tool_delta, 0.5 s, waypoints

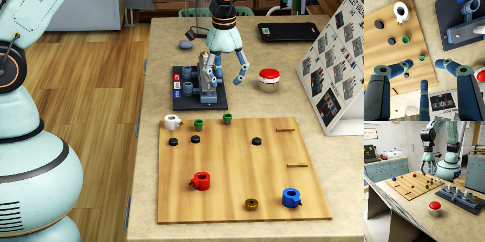R 99 694 1427, 1 100 1, 73 -1 68, 54, tips 0 -35 147, 30 17 147, -30 17 146. Base. Camera 1697, -1 50 87, 100 2 0

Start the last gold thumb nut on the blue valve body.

R346386513500500535501t500500500i500500500m500500500 B500500500
